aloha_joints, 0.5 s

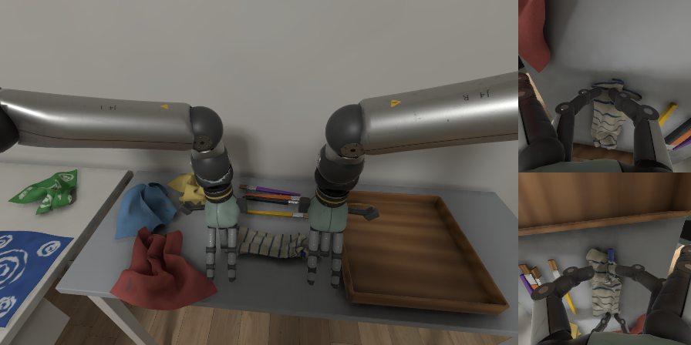R joints 119 22 -122 110 -62 18 -3, 487 -100 51, 0 0 -100, -100 3 0, 27, tips 0 -23 129, 23 103 129, 0 21 130, -23 100 131. L joints 105 30 -111 104 -68 18 -16, 485 104 21, -13 -13 -98, 99 -3 -12, 8, tips 0 14 145, 23 -102 129, 0 -11 147, -23 -102 130. Torso joints 616. Base. Camera 139 7 552, 75 7 -65, 9 -100 0
[1.835, 0.520, -1.946, 1.821, -1.186, 0.316, -0.287, 0.06, 0.000, 0.014, 0.145, 0.023, -0.102, 0.129, 0.000, -0.011, 0.147, -0.023, -0.102, 0.130, 2.071, 0.379, -2.128, 1.928, -1.079, 0.309, -0.047, 0.21, 0.000, -0.023, 0.129, 0.023, 0.103, 0.129, 0.000, 0.021, 0.130, -0.023, 0.100, 0.131, 0.616, 0.000, 0.000, 0.000]

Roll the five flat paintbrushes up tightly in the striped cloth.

[1.833, 0.519, -1.947, 1.820, -1.186, 0.316, -0.288, 0.07, 0.000, 0.015, 0.146, 0.023, -0.102, 0.129, 0.000, -0.012, 0.147, -0.023, -0.103, 0.129, 2.052, 0.385, -2.131, 1.955, -1.072, 0.280, -0.029, 0.21, 0.000, -0.023, 0.129, 0.023, 0.103, 0.129, 0.000, 0.021, 0.130, -0.023, 0.104, 0.128, 0.616, 0.000, 0.000, 0.000]
